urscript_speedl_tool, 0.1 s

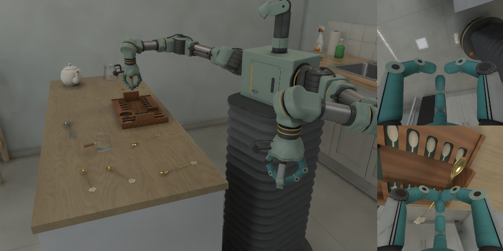R -314 523 1674, -4 98 19, -11 -20 97, 0, tips 0 -9 132, 6 4 133, -6 4 132. L 254 515 748, 0 100 0, -57 0 82, 17, tips 0 16 133, 14 -8 133, -14 -8 133. Base. Camera 1598, -1 41 91, 100 1 0

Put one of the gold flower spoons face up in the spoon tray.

speedl(in_tool([0.012, 0.050, 0.121, -0.25, 0.11, -0.31]), a=5) # right
rq_move(254) # right
set_thumb([0.000, 0.000, 0.000]) # right
set_index([0.000, 0.000, 0.000]) # right
set_middle([0.000, 0.000, 0.000]) # right
speedl(in_tool([-0.001, 0.003, 0.000, 0.00, 0.00, 0.00]), a=5) # left
rq_move(225) # left
set_thumb([0.000, 0.000, 0.000]) # left
set_index([0.000, 0.000, 0.000]) # left
set_middle([0.000, 0.000, 0.000]) # left
set_base([0.000, 0.000, 0.00])
